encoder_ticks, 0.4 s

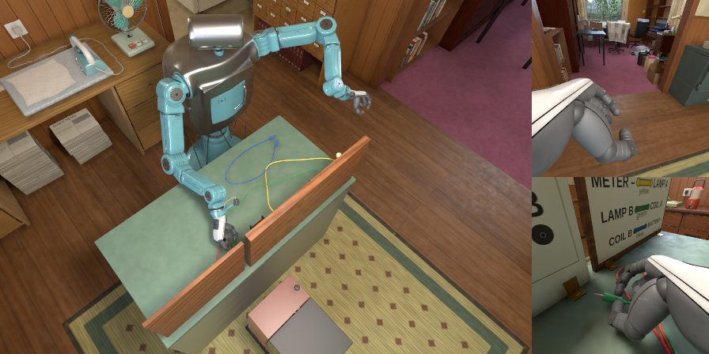R joints 36 26 -8 89 -2 -65 92, 673 -398 12, 61 24 -75, 36 -93 0, 0, tips 17 34 106, 24 56 109, 6 43 69. L joints 125 58 -125 106 -139 83 -14, 625 441 160, 70 6 -71, 7 -100 -1, 14, tips 17 -26 107, 17 -68 108, 6 -43 75. Torso joints 203. Base. Camera 1052 -645 1294, -35 37 -86, 67 74 4
2462,2343,1962,3066,2031,1304,3091,0,17,34,106,24,56,109,6,43,69,3467,2713,630,3251,465,2997,1883,14,17,-26,107,17,-68,108,6,-43,75,203,0,0,2048

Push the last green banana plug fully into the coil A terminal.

2512,2323,1985,3228,2029,1049,3108,0,19,45,101,21,45,102,6,43,65,3467,2713,630,3251,465,2997,1883,15,17,-26,107,17,-68,108,6,-44,74,202,0,0,2048
